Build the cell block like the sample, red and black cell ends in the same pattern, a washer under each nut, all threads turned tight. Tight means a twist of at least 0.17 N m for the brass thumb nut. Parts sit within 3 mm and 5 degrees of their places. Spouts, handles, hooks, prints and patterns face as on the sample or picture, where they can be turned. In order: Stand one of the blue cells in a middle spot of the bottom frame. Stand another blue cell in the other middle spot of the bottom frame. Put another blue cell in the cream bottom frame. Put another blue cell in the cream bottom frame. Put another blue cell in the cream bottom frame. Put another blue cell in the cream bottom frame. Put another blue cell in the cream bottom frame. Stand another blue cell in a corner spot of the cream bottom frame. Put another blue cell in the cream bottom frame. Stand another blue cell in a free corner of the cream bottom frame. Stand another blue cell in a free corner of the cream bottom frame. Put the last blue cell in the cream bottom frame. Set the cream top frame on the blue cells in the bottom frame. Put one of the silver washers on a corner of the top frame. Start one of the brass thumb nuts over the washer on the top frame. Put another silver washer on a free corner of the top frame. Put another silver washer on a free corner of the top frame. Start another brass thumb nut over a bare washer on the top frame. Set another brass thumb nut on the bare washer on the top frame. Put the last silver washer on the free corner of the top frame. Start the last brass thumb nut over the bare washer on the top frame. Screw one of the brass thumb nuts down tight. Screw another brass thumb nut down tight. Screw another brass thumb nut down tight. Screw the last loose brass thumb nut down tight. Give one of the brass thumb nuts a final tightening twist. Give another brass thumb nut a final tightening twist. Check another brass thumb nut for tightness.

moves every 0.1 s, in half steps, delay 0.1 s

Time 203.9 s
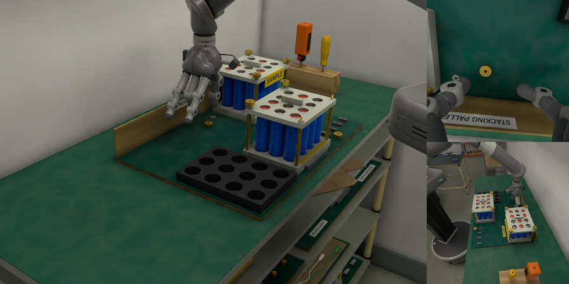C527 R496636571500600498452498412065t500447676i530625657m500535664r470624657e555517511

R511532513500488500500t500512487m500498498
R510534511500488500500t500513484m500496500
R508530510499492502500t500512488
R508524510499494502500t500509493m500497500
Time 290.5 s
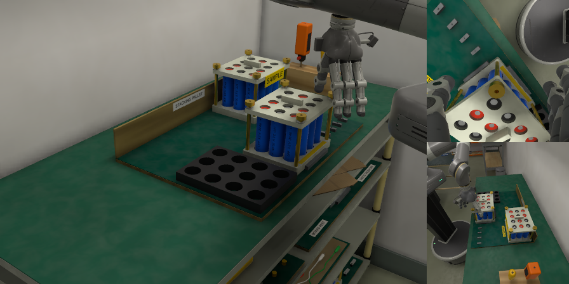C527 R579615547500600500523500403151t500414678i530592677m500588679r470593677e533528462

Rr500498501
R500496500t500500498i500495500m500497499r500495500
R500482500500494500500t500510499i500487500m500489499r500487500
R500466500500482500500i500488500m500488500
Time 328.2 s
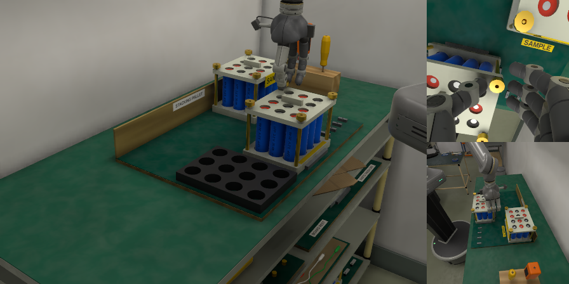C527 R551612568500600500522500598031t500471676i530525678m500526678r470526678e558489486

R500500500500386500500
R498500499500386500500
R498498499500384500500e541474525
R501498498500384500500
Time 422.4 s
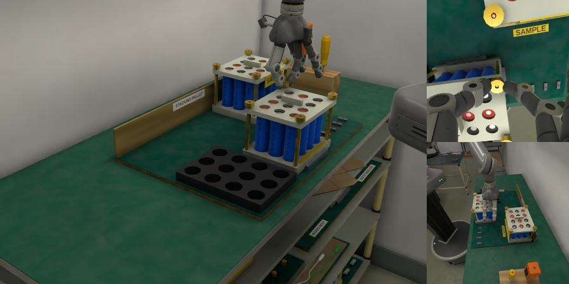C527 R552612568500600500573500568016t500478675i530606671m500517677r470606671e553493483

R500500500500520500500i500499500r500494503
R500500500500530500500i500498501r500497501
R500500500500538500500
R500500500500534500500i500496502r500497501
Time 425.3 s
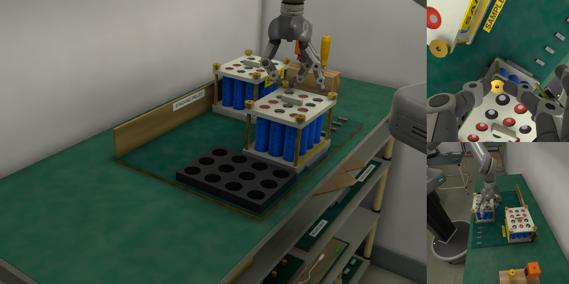C527 R552612568500600500598500481016t500478675i530594676m500517677r470594676e544505477

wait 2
Rt500520491m500470485
Rt500507497m500489496
Rt500499500m500501500
Rt500498500m500502500
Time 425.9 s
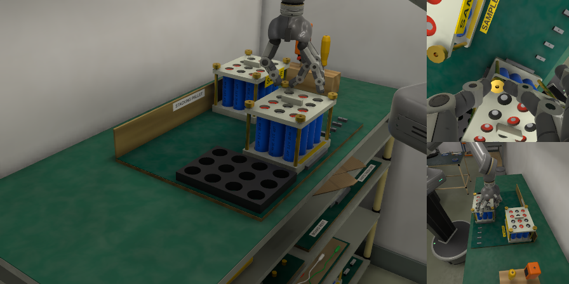C527 R552612568500600500597500476017t500477675i530594676m500518677r470594676e543506477

Rt500497500m500503500
Rt500496500m500503500
Rt500496500i500502499m500504500r500502499
Rt500498500i500504498r500504498
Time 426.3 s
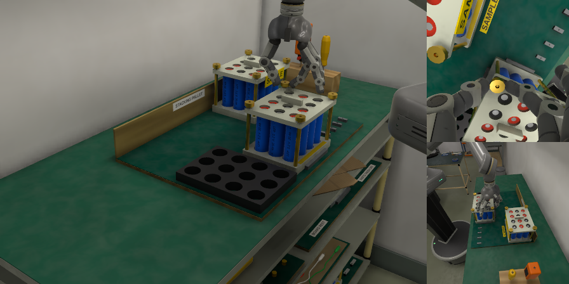C527 R552612568500600500597500475025t500474675i530594676m500522678r470594676e543506477

Ri500514493m500503500r500515492
Ri500522488r500517491
Ri500520488r500516490
Rt500499500i500515490r500515490
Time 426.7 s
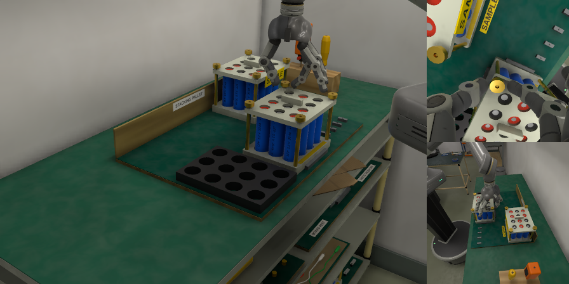C527 R552612568500600500597500475029t500472675i530611668m500525678r470609669e543506477

Ri500510492r500513490
R501496498m500501500
R505482496500496500500i500503497r500504496
R512468491500490500500i500503497r500504496
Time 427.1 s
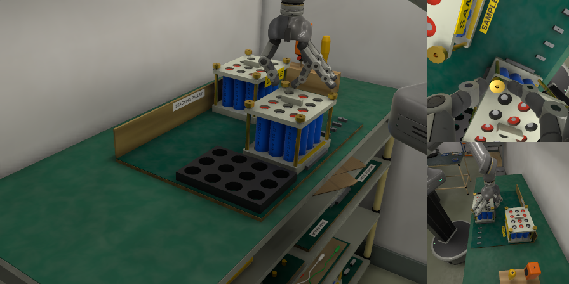C527 R552612568500600500597500475030t500472675i530622659m500525678r470621660e543506477

R536464475500472500500r500503497
R560470459500450500500
R577488446500436500500i500504496e545428480
R582506440498430499500i500504496r500503497e549432487
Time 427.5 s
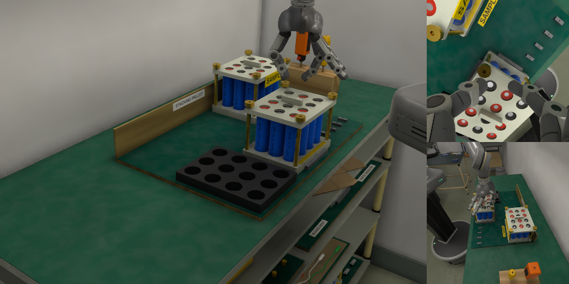C527 R561605561500600501600500503031t500472675i530622660m500526678r470620661e552491472

R578518444498432499500e551440496
R571524451500440500500i500503497r500503497
R548526466498460499500r500503497
R526524480499478497500r500503497
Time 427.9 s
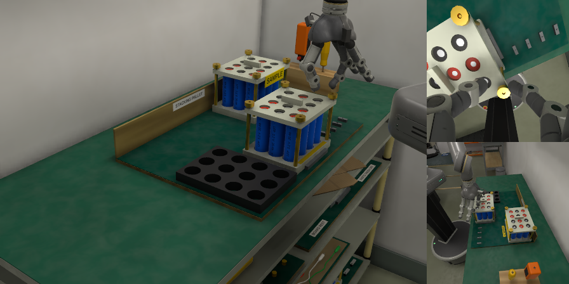C527 R577609549499600500587501549031t500472675i530621660m500526678r470618663e562480473

R509514493r500503497
R504504498i500503497
R503500499500500500500r500505496
R500500500r500506495
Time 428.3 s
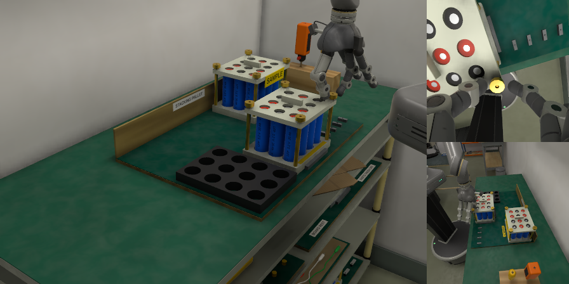C527 R580612548500600500584500554031t500472675i530620661m500526678r470615665e562480473

Ri500503497
Rr500505496
Ri500503497r500505496
Rt500504500i500506495m500496500r500506495
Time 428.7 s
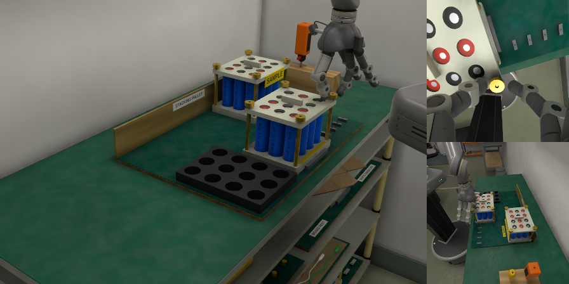C527 R580612548500600500584500555031t500472675i530619662m500526678r470620661e562480473

R500502500
R501502498
R501502498t500504500m500496500
R500502500500502500500t500499500m500496500
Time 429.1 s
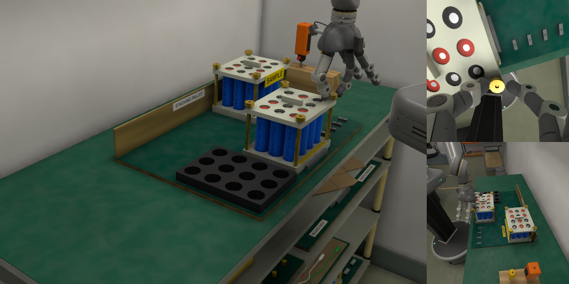C527 R580612548500600500584500555024t500475676i530624658m500522678r470625657e562480473

Rm500496500
R502500501500512500500t500501500m500499500
R503500499500526500500t500511496i500499501m500485494r500498502
R501502498500542500500t500522492i500495504m500471486r500494505
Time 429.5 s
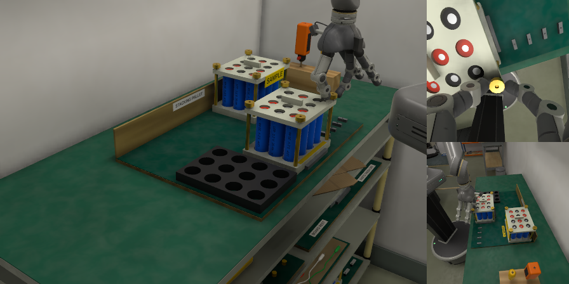C527 R580612548500600500586500551023t500474676i530624658m500520678r470625657e561480473

R500500500500558500500t500528487i500491507m500461478r500492507
R500500500500560500500t500527488i500491507m500463479r500492506
R500500500500550500500t500527488i500492506m500463480r500492506
R500498500500532500500i500492505r500492506
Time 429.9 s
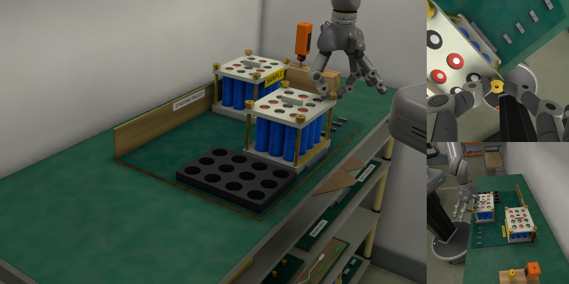C527 R580612547500600500599500514016t500478675i530616664m500517676r470618663e556485471

Ri500492505r500492505
Ri500492505r500492505
Ri500492505r500493505
R500498500500502500500i500492505r500492505
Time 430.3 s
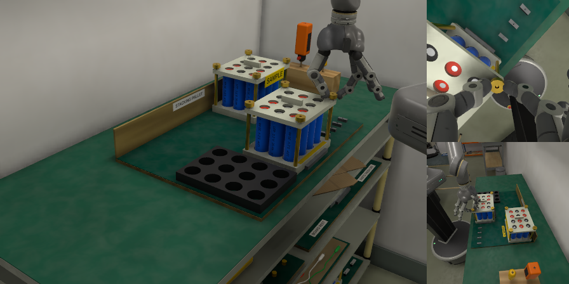C527 R580612547500600500600500501016t500478675i530606670m500517676r470607670e554487470

Ri500492504r500494503
Rr500500499
R500498500499506502500r500500499
R500498500499516502500i500497501r500497501e489512498
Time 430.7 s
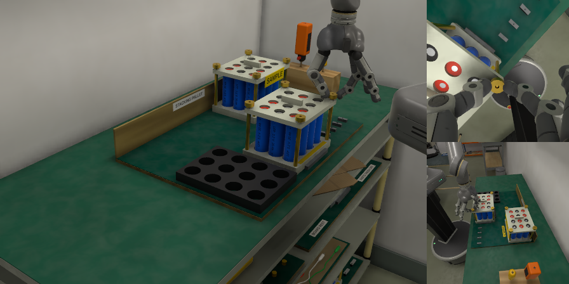C527 R580612547500600500600500501016t500478675i530597675m500517676r470602673e554487470

R500500500500522500500t500525489r500494503
R501498498500522500500i500498501r500493503
R501498498500518500500
hold
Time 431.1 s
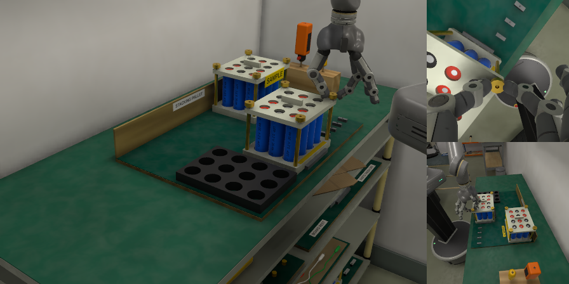C527 R580612547500600500599500487016t500478675i530595676m500517677r470596676e551490469

hold
Rt500520492m500471486
Rt500507498m500490497
Rt500499500m500501500
Rt500498500m500502500
Rt500497500m500503500
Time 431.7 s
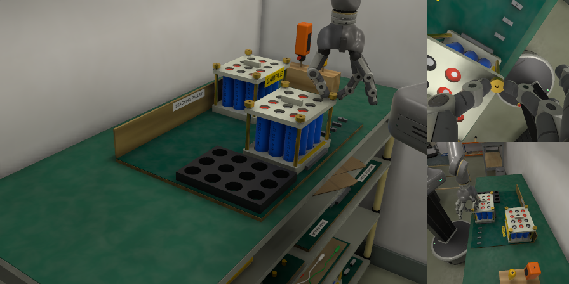C527 R580612547500600500599500485019t500477675i530595676m500519677r470594676e551490469

hold
Rt500498500
hold
Ri500513493m500503500r500513494
Rt500499500i500517491m500504500r500517491
Ri500520488m500504501r500517490
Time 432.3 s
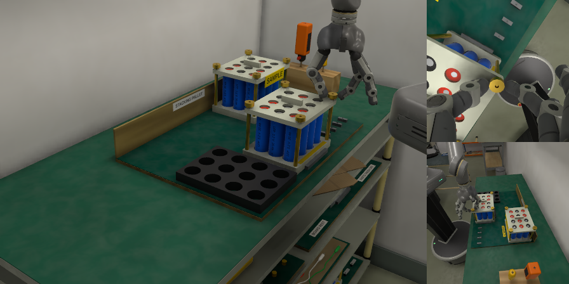C527 R580612547500600500599500484025t500474675i530600674m500522677r470600674e551490469

Rt500498501i500516489r500516489
Ri500513490r500514489
Ri500510492r500511492
Rr500507495
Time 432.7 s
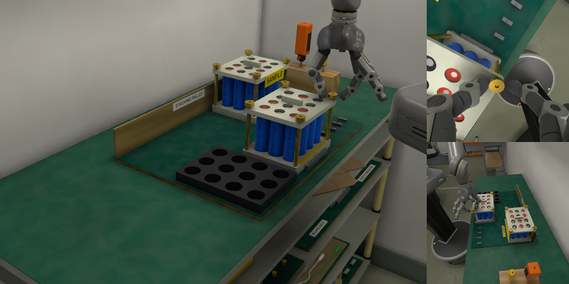C527 R580612547500600500599500484030t500472676i530620661m500526678r470620661e551490469

R500498500t500496500m500504500
R500484500t500488500m500512500
R500464500t500481500i500501499m500520500
R500438500
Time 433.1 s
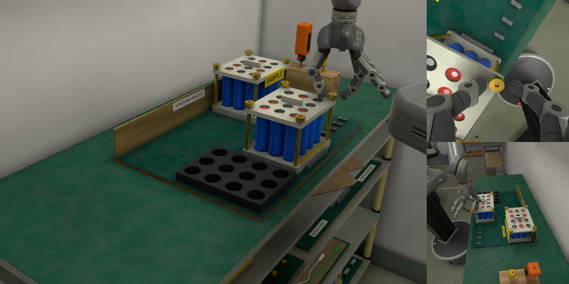C527 R580610547500600500599500484042t500466676i530624658m500532678r470624657e552488467

R500420500m500510500
R500412500
R502416501
R502436501
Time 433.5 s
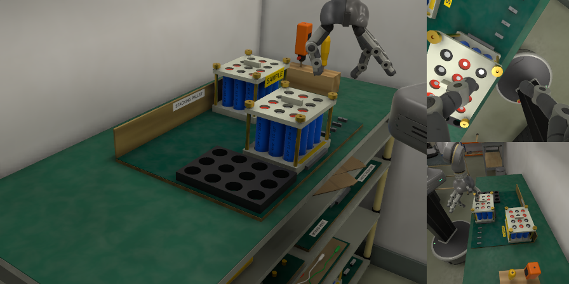C527 R580595547500600500599500484068t500454676i530625657m500545678r470624657e557482461

R500460500
R500482500
R500496500
hold
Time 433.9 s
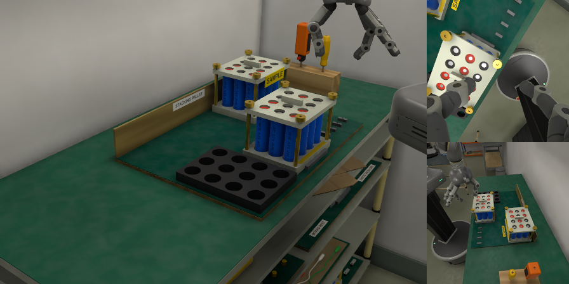C527 R580585547500600500599500484069t500453676i530625657m500545678r470624657e561478458

hold
hold
hold
hold
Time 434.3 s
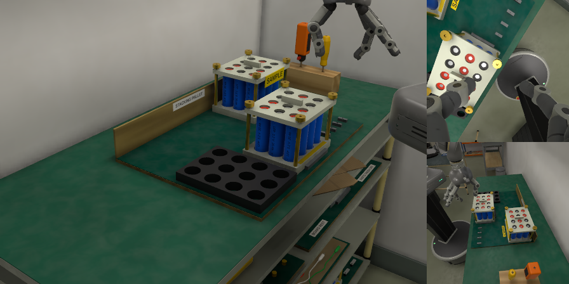C527 R580585547500600500599500484069t500453676i530625657m500545678r470624657e561478458

hold
hold
hold
hold
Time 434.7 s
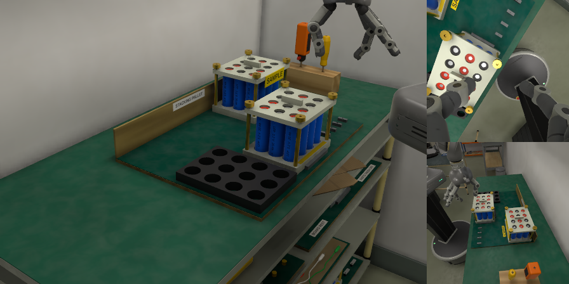C527 R580585547500600500599500484069t500453676i530625657m500545678r470624657e561478458

done
